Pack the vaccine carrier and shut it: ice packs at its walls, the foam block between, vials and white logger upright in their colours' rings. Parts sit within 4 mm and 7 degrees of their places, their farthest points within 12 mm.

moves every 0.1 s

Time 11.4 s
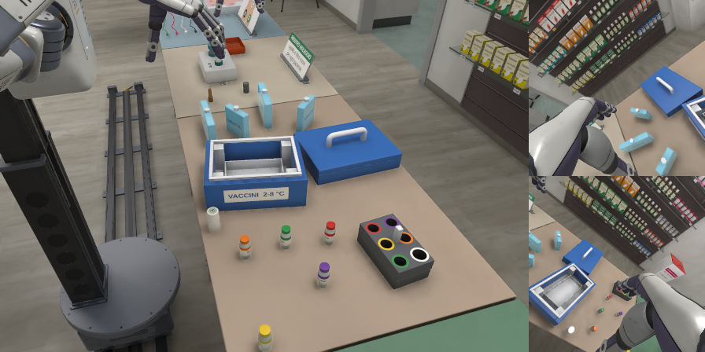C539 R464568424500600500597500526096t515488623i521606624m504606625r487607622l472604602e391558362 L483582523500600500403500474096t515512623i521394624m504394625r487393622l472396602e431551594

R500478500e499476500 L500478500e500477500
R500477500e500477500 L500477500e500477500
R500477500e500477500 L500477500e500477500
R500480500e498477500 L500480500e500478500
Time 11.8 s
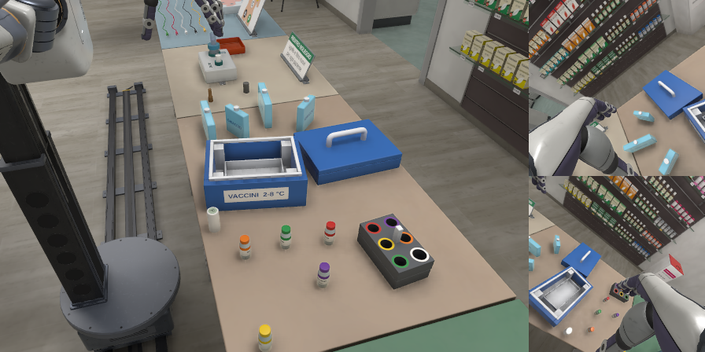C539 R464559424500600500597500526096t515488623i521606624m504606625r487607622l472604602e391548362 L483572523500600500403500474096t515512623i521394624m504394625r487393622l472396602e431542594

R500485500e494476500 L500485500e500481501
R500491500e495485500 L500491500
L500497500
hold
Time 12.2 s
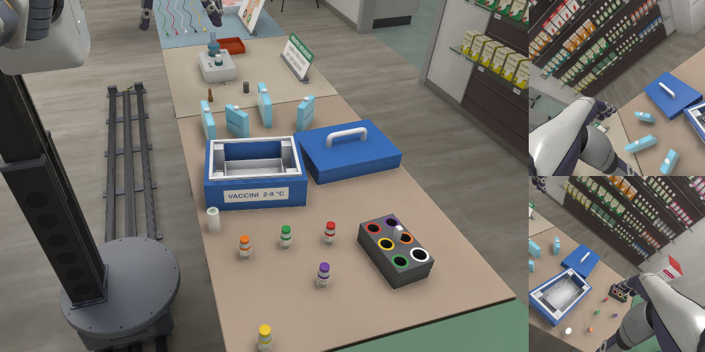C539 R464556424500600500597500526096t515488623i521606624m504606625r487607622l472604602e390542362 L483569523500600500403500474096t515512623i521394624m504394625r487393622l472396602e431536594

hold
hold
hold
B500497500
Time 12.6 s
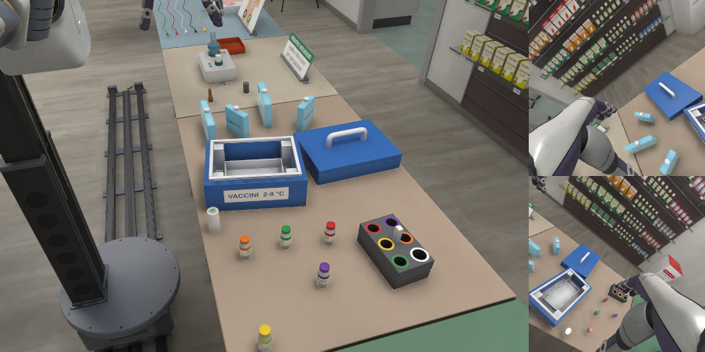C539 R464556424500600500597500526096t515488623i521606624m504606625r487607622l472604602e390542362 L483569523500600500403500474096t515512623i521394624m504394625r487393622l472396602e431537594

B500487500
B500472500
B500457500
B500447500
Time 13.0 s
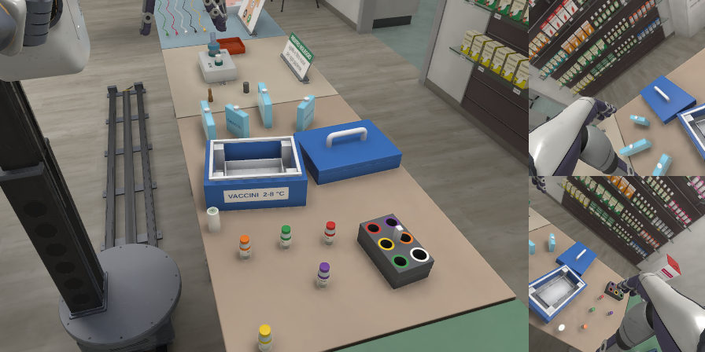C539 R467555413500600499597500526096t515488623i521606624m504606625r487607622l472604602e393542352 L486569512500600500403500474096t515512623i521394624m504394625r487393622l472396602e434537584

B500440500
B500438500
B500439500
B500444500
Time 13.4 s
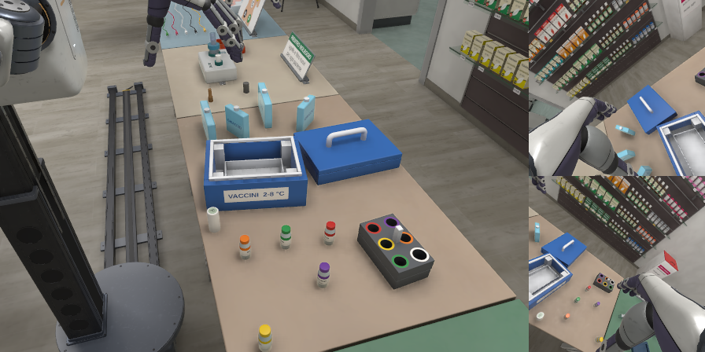C539 R474556386500600500597500526096t515488623i521606624m504606625r487607622l472604602e399542327 L493569485500600500403500474096t515512623i521394624m504394625r487393622l472396602e440536559

B500453500
B500465500
B500479500
hold
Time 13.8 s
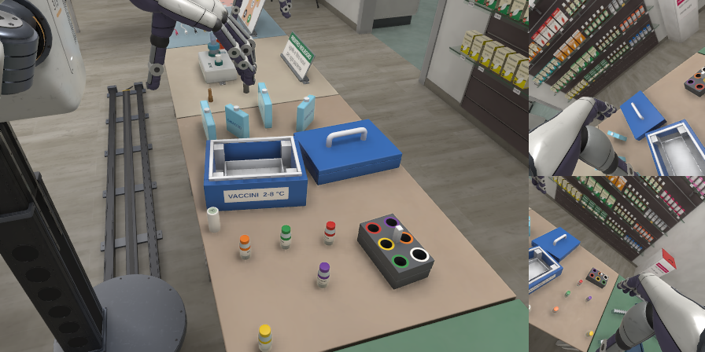C539 R478556372500600501597500526096t515488623i521606624m504606625r487607622l472604602e403542312 L497569471500600501403500474096t515512623i521394624m504394625r487393622l472396602e445536544

hold
hold
hold
hold
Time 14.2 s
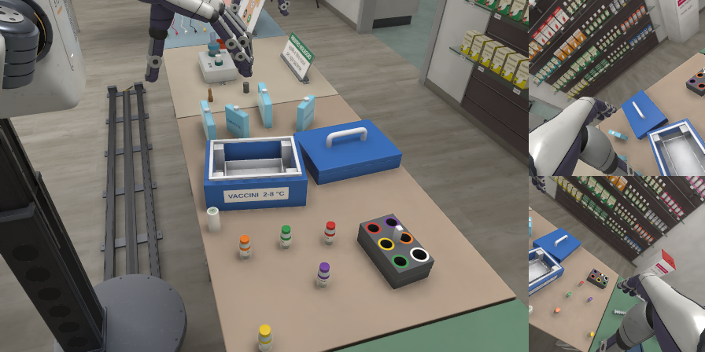C539 R477555376500600500597500526096t515488623i521606624m504606625r487607622l472604602e403542312 L496569475500600500403500474096t515512623i521394624m504394625r487393622l472396602e444536545

hold
hold
hold
hold
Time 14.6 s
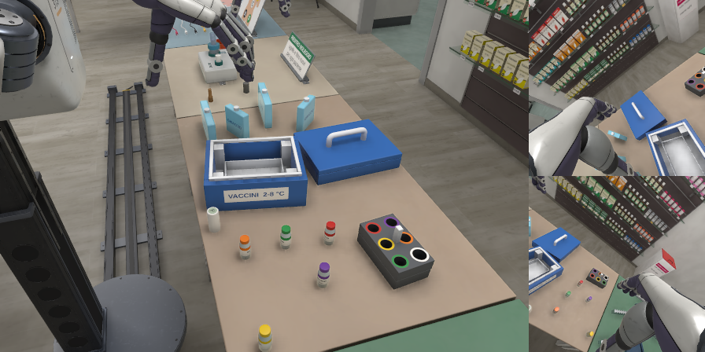C539 R477556374500600500597500526096t515488623i521606624m504606625r487607622l472604602e403542312 L497569473500600500403500474096t515512623i521394624m504394625r487393622l472396602e444536544

hold
hold
hold
Li501500500m501500500r500516501l500505502
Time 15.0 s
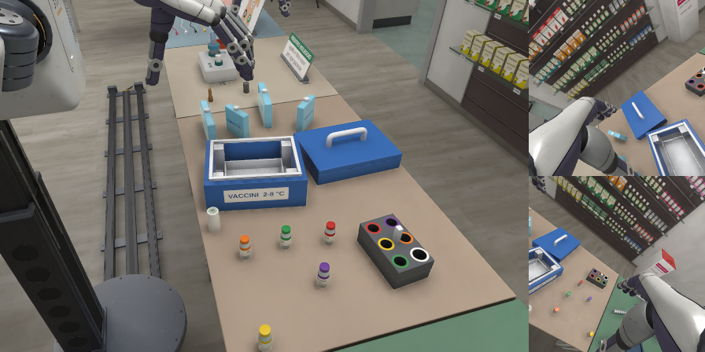C539 R477556374500600500597500526096t515488623i521606624m504606625r487607622l472604602e403542312 L497569473500600500403500474096t515512623i521394624m504394625r487394622l472396602e444536544

Li502500500r500544493l502529507
Li502500500m502500500r502561465l506557491
Lr503546448l507557463
Lr502518459l504531455
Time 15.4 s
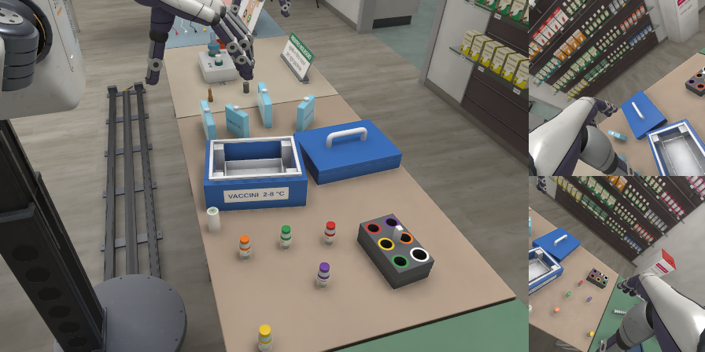C539 R477555375500600500597500526096t515488623i521606624m504606625r487607622l472604602e403542312 L497569474500600500403500474096t515512623i523394624m506394625r490460579l479461581e444536544

Lr501503483l500507469
Ll500500490
Lr500500495l501499495
Ri499500500m500496500
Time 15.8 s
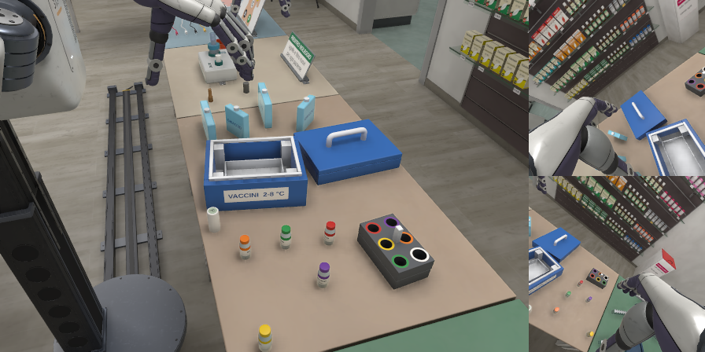C539 R477556374500600500597500526096t515488623i521606624m504606625r487607622l472604602e403542312 L497569473500600500403500474096t515512623i523394624m506394625r490460568l479461560e444536544

Ri497500500m500476497r500484501l500495502 Lr500500498l501500498
Ri496500500m501450480r500456492l502471507 Lr500500499
Ri495500500m502446456r502439465l506443491
Rm502468457r503454448l507443463
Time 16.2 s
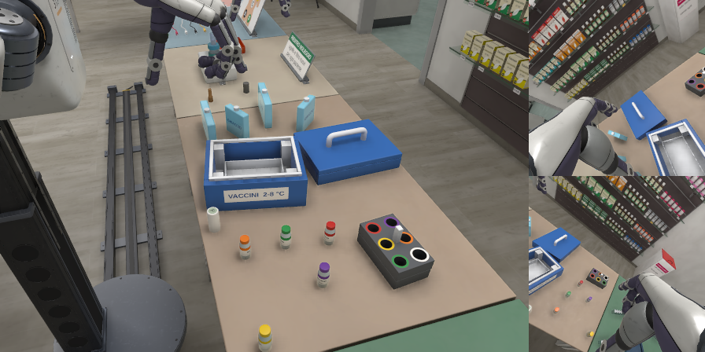C539 R477556374500600500597500526074t515488623i516605624m505548592r489548599l476556602e403542312 L497569473500600500403500474096t515512623i523394624m506394625r490460566l479462559e444536544

Rm501489475r502480459l504469453 Ll500499500
Rr501497482
Rm500499495l500501489
Rr500501496l501500497
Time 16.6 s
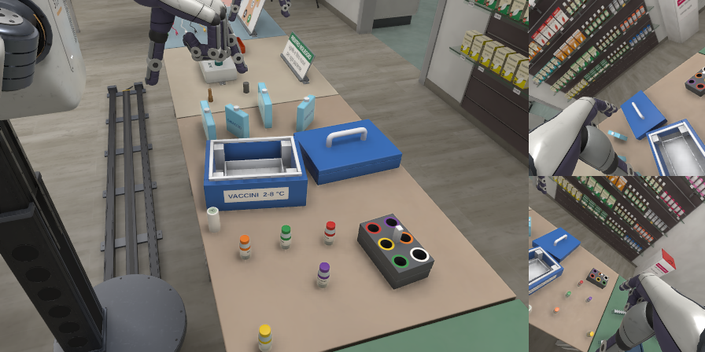C539 R477555374500600500597500526072t515488623i515605624m506544576r490539570l479539561e403542312 L497569473500600500403500474096t515512623i523394624m506394625r490460566l479461559e444536544

hold
hold
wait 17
L499506503500499500500t500492501i500511501m500508500
L498513506t500488501i500515501m500512500
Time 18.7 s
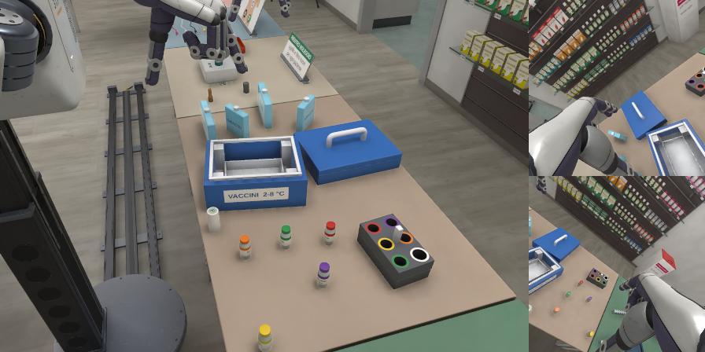C539 R477556374500600500597500526072t515488623i515605624m506544574r490540567l479539560e403542312 L496570474500600500404500474096t515510624i523398625m506396625r490460566l479461559e444537545

L495525512500497500500t500486501i501513500m500512500
L493534518500495500500t500488500i501511500m500512500
L490543525500493500500t500487500i500512500m500512500
L489545530500492500500t500487500i500512500m500512500
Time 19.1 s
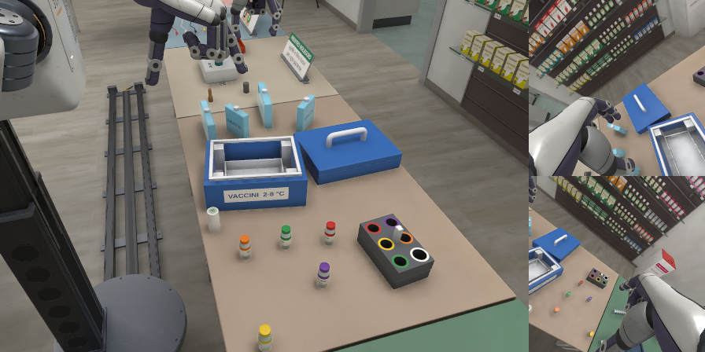C539 R477556374500600500597500526072t515488623i515605624m506544574r490540567l479539560e403542312 L494583481500600500405500468064t515493624i524416625m506413625r490460566l479461559e442545551

L487545533500492500500t500488500i500505500m500512500e484523526
L487545534500491500500t500497500i500505500m500505500e482520525
L486545535500491500500t500498500m500505500
L486546535500491501500t500501500i500501500m500501500
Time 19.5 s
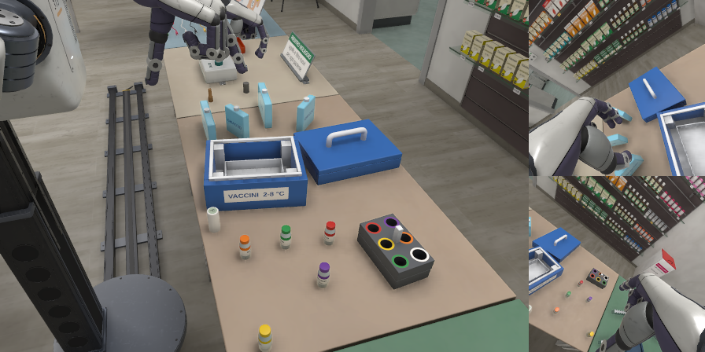C539 R477556374500600500597500526072t515488623i515605624m506544574r490540567l479539560e404543312 L488602495500600500410500456046t515484624i524424625m506423625r490460566l479461559e435554562

L487545535500491500500t500490499i500504500m500506499r500500499l500500499
L487545535500490500500t500497500i500501500m500501500r499500500l500501500
L486545535500490500500t500490499i499506499m500505499r500500499l500500499e476519519
L486546534500491500500t500503500i500499500m500499500r500500501l500500501e476517517
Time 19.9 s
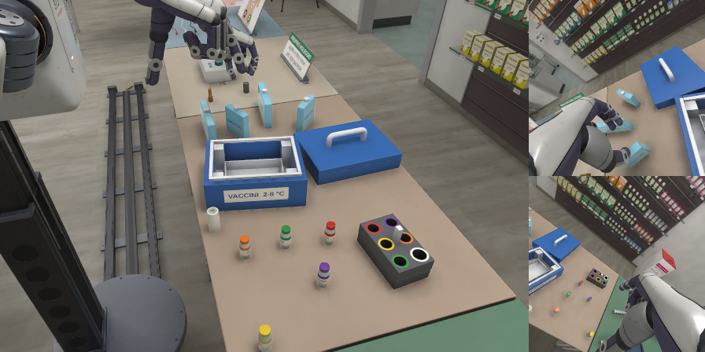C539 R477555374500600500597500526072t515488623i515605624m506544574r490540567l479539560e403543312 L483621510500600500417500444036t515478624i523427625m506427625r490460566l479461559e425564570

L488545531501492500500t500503500
L489545527501493500500
L492543521500494500500
L494540515500496500500e491516502
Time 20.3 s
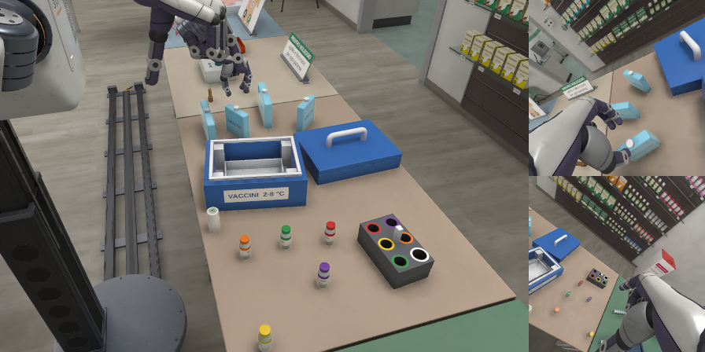C539 R477555374500600500597500526072t515488623i515605624m506544574r490540567l479539560e403542312 L478640521500600500423500436040t515480624i524426625m506426625r490460567l479461560e417573575

L497529509r500500499
L499518503500499500500
L500509501
hold
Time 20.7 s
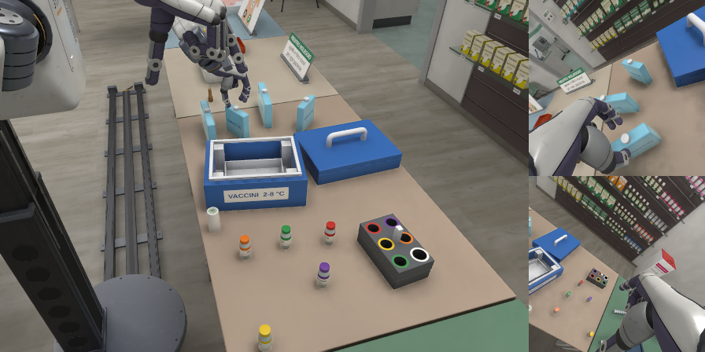C539 R477555374500600500597500526072t515488623i515605624m506544574r490540567l479539560e403542312 L477649523500600500425500434040t515481624i524426625m506426625r490460566l479461560e416576574

hold
hold
L500507499t500495500i500505500m500504500
L500514499
L500518499i500505500m500504500
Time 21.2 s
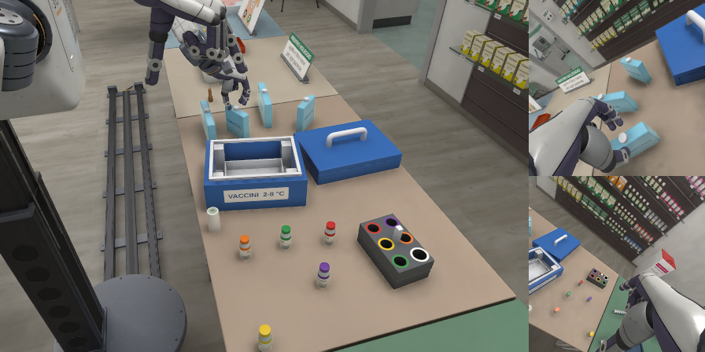C539 R477555374500600500597500526072t515488623i515605624m506544574r490540567l479539560e403542312 L477652523500600500425500434033t515477624i524429625m506429625r490460566l479461560e416578574

L501515500t500497500i500505500m500504500
L500510500t500497500i500505500m500504500
Lt500497500i500505500m500504500
Lt500496500i500505500m500504500
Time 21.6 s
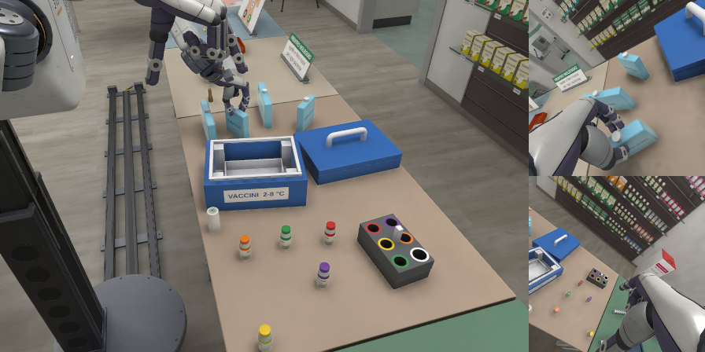C539 R477556374500600500597500526072t515488623i515605624m506544574r490540567l479539560e403542312 L478656523500600500425500434024t515474624i524435626m506434625r490460566l479461560e416580573

Lt500496500i500506500m500504500
Lt500501500i500501499m500504500
Lt500499500i500502499m501500500
Lt501490498i499505499m500502499r500500499l500500499
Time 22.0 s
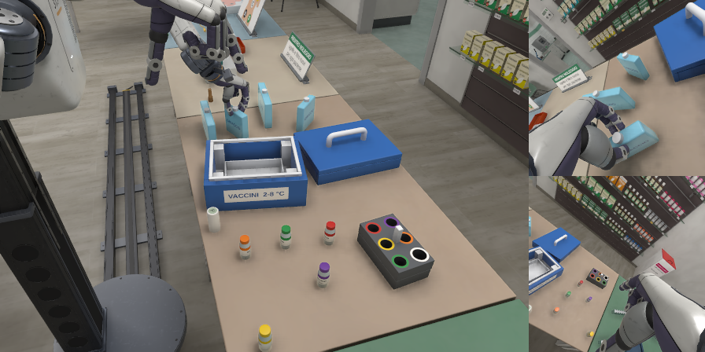C539 R477556374500600500597500526072t515488623i515605624m506544574r490540567l479539560e403542312 L478656523500600500425500434022t515474625i524437625m506437625r490460566l479461560e416580573

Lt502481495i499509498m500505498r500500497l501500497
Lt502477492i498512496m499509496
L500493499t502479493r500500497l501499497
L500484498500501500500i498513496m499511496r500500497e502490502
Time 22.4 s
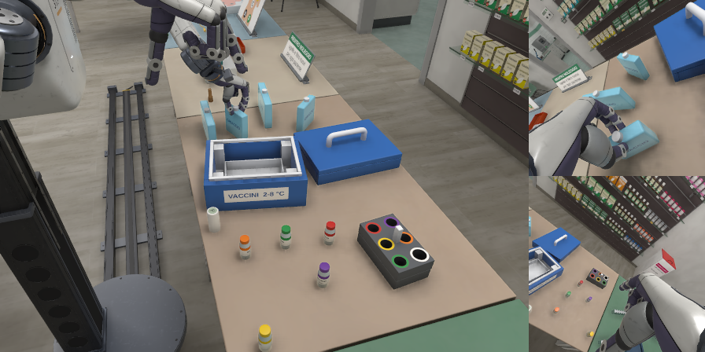C539 R477556374500600500597500526072t515488623i515605624m506544574r490540567l479539560e403542312 L478656523500600500425500434019t515471624i524438626m506436625r490460563l479461557e416580573

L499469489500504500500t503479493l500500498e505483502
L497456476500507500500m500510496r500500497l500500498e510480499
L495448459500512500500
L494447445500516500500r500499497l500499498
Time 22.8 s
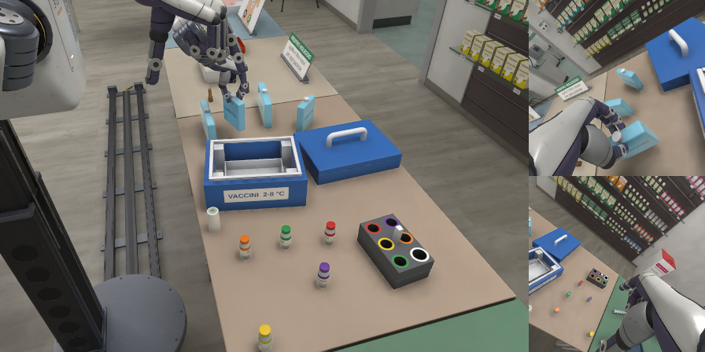C539 R477555375500600500597500526072t515488623i515605624m506544574r490540567l479539560e403542312 L476639514500600500418500442019t515471624i525438626m507437625r490460559l479460554e420572573

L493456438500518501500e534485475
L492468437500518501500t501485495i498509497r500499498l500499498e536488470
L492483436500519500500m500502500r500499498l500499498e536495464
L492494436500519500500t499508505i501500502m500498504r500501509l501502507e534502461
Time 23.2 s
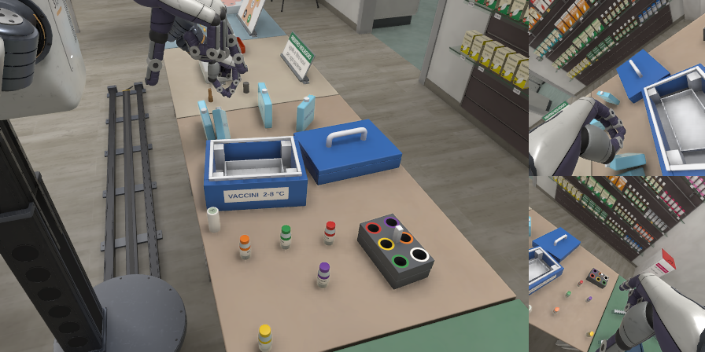C539 R477556374500600500597500526072t515488623i515605624m506544574r490540567l479539560e403542312 L473625488500600500406500465000t516455620i523447624m506446621r490459557l478459552e435568561

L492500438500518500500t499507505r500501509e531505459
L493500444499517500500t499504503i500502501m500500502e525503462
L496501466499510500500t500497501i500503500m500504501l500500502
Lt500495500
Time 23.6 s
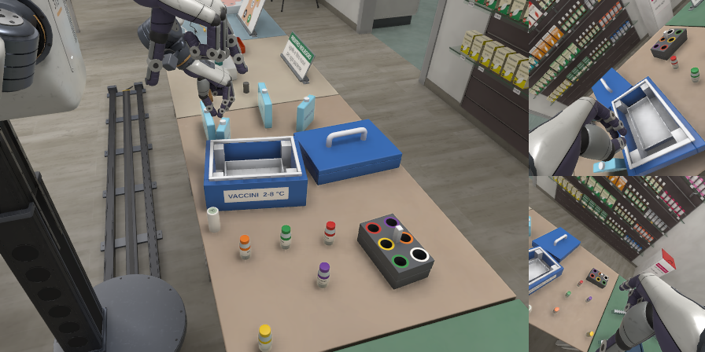C539 R477556374500600500597500526072t515488623i515605624m506544574r490540567l479539560e403542312 L470624466500600501401500487000t515461624i524448625m506446625r490460566l479461559e445569546

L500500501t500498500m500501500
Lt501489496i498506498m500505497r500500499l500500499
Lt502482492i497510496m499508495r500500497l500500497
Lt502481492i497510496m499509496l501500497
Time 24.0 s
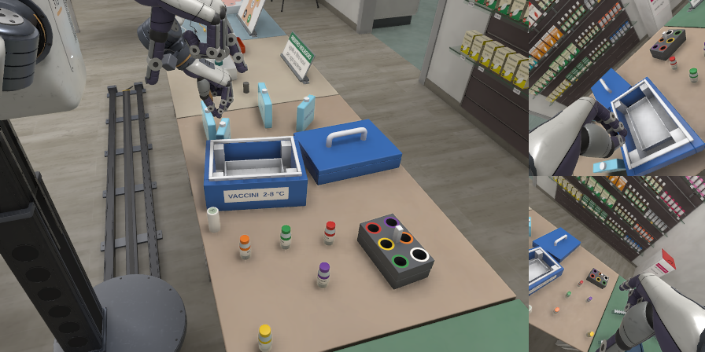C539 R477555375500600500597500526072t515488623i515605624m506544574r490540567l479539560e403542312 L470624466500600500401500487000t515456624i524450625m506449624r490460565l479461558e445569546

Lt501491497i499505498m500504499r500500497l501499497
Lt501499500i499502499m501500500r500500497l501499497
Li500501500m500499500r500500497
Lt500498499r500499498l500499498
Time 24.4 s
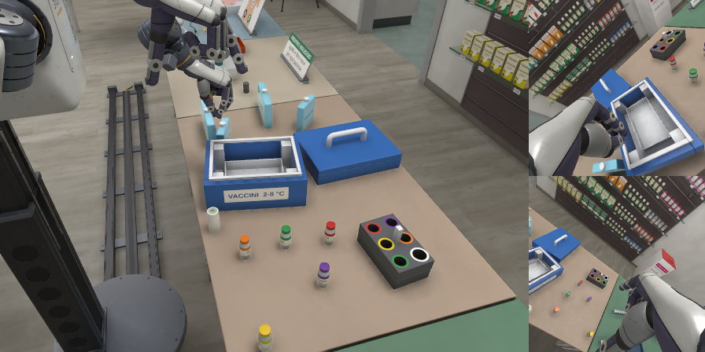C539 R477556374500600500597500526072t515488623i515605624m506544574r490540567l479539560e403542312 L470624466500600500401500487000t515457624i524449626m506448625r490460561l479460554e445569546

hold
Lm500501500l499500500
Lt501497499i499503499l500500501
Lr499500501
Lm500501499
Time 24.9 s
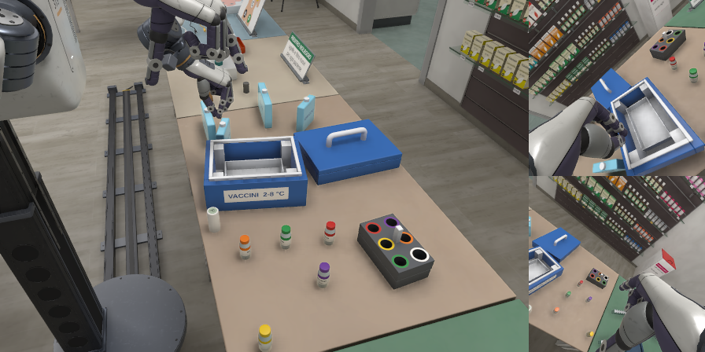C539 R477556374500600500597500526072t515488623i515605624m506544574r490540567l479539560e403542312 L470624466500600500401500487000t515457624i524450626m506448625r490459560l479459554e445569546

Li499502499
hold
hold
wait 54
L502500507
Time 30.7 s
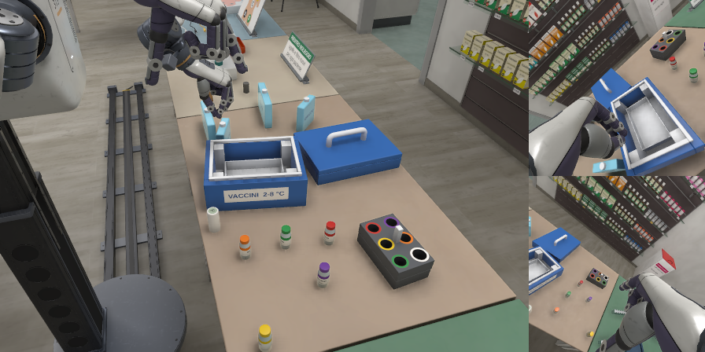C539 R477556374500600500597500526072t515488623i515605624m506544574r490540567l479539560e403542312 L470624466500600500401500487000t515457624i524450625m506448625r490459560l479459555e445569546

L506500517t500501500i500499500m501498500r500500501l501501501
L511500532t500511501i501488501m501488501r500500502l501501502
L515500545t500521501i501480501m500482501r500499503l500501504
L518500554t500521501i501479500m500481501r500499503l500501504e466489542
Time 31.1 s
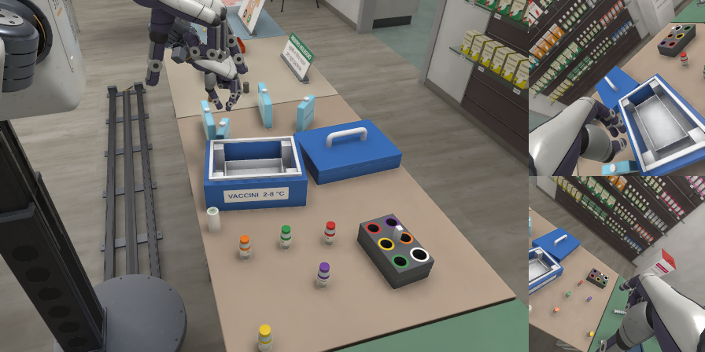C539 R477556374500600500597500526072t515488623i515605624m506544574r490540567l479539560e403542312 L474625478500600500401500487015t515467625i525439626m507438625r490459563l479460557e438568557

L519499558t500514500i499487499m500488500r500500502l500500502e462487541
L519499558500499500500r500500502l500500501e461490537
L519500558r500501501e461492532
L520500559r500501501e462491528
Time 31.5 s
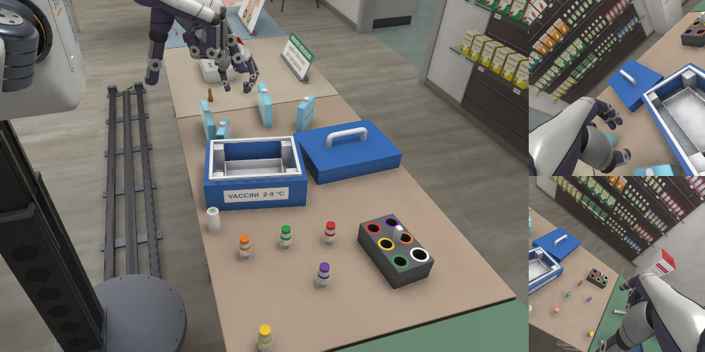C539 R477555374500600500597500526072t515488623i515605624m506544574r490540567l479539560e403542312 L483624502500600500401500486040t515481625i524426625m507426625r490459565l478461559e422563573

L520501558r500501501
L520506558
L520512558
L519525558
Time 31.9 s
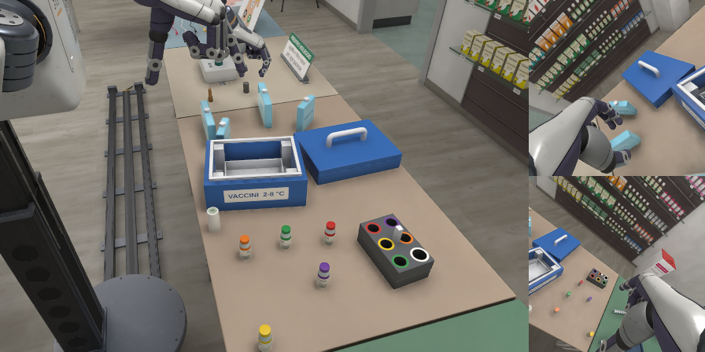C539 R477555374500600500597500526072t515488623i515605624m506544574r490540567l479539560e403543312 L491627526500600500401500486041t515481625i524426625m507426625r490460566l478461559e409562581

L519537556500499500500e487510505
L517545550e495512501
L514544540e501513498
L508534524e503512497
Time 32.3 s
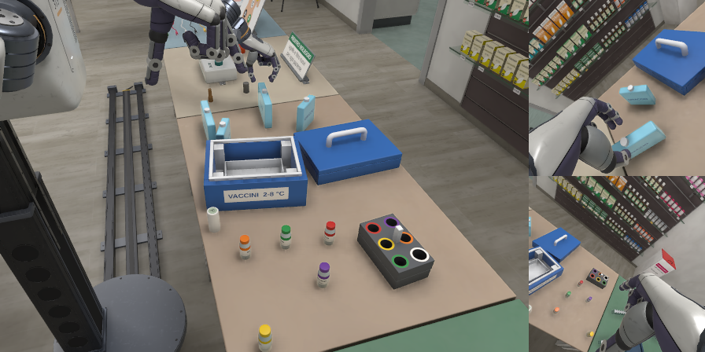C539 R477556375500600500597500526072t515488623i515605624m506544574r490540567l479539560e404543312 L498644548499600499401499485041t515481625i524426625m507426625r490460566l478461559e406567582

L504522511
L501510503
L500503500
hold
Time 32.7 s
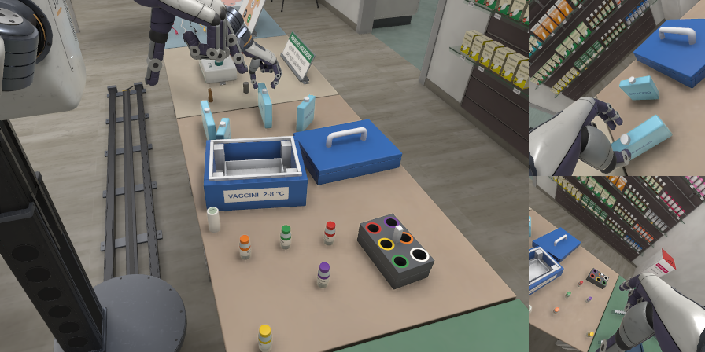C539 R477556374500600500597500526072t515488623i515605624m506544574r490540567l479539560e403542312 L499649550500600500401500485041t515481625i524426625m507426625r490460566l478461559e406569581

hold
L500501500t500498500i500501500m500501500
L500507500t500494500i500505500m500505500
L500514500501499499500t500494500
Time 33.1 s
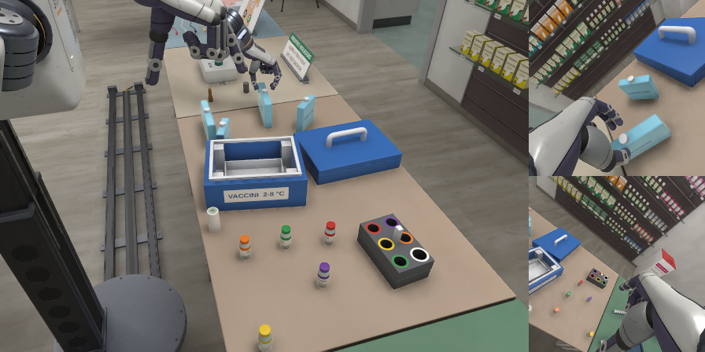C539 R477555374500600500597500526072t515488623i515605624m506544574r490540567l479539560e403542312 L499651550500600500401500485034t515478625i524429625m507429625r490460566l478461559e407570581

L500517500t500494500i500505500m500505500
L500516500t500495500i500505500m500505500
L500510500t500495500i500505500m500505500
Lt500495500i500505500m500505500
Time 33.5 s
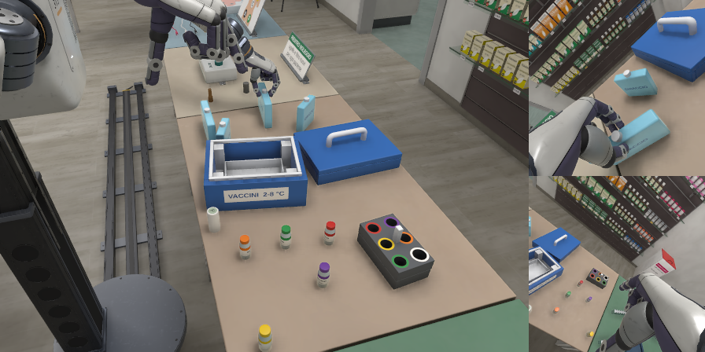C539 R477556374500600500597500526072t515488623i515605624m506544574r490540567l479539560e403542312 L500657550500600501401501485023t515472625i524435625m507434625r490460566l478461559e407573580

Lt500495500i500505500m500505500
Lt500496498i500502499m500502499
Lt501487496i499505498m499505497r500500498l501500498
Lt502479493i498508497m499508496r500500497
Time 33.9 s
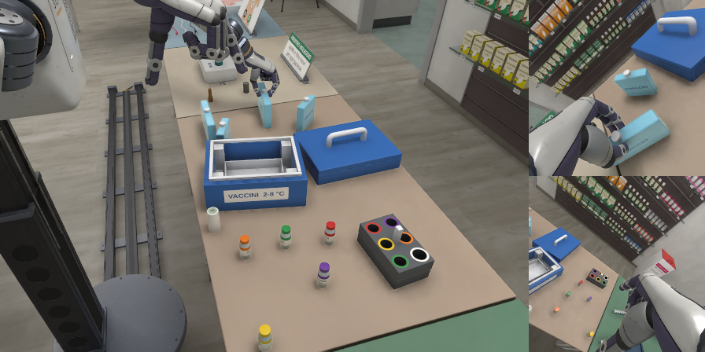C539 R477556374500600500597500526072t515488623i515605624m506544574r490540567l479539560e403542312 L499657550500600501401501484020t515471624i524436625m506436625r490460565l479461558e407573580

Lt502478493i498510497m499510496r500500497l501500497
Lr500500497
L500499500i499511497r500500497l501500498
L500493500500501500500r500500497l501499498
